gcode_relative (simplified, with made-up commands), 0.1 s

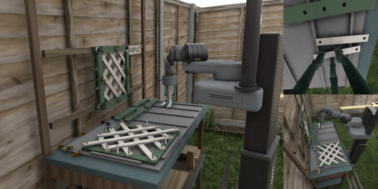R 559 -335 34, 0 -1 -100, 77 -63 0, 35. Base. Camera -268 1095 476, 58 -78 -22, -80 -60 -1

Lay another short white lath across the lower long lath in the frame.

G91 G1 X0.0 Y0.0 Z4.5 A0.0 B0.0 C0.0 S0.0
